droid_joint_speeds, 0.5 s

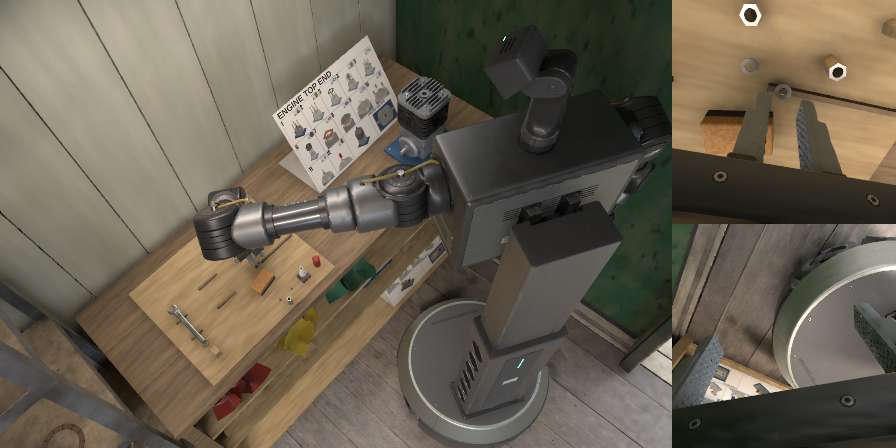R joints 17 28 -123 57 0 -25 -136, 106 -322 537, 0 0 -100, -97 26 0, 110. L joints 79 85 -120 95 -49 -4 -51, 302 622 910, 1 0 -100, 51 -86 0, 23. Torso joints 891. Base. Camera -534 481 2332, 52 -7 -85, -27 -96 -9

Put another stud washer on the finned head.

[0.00, 0.00, 0.00, 0.00, 0.00, 0.00, 0.00, 0.00, -0.02, -0.01, -0.01, -0.02, 0.04, 0.01, 0.00, 0.79, 0.000, 0.000, 0.000, 0.000]
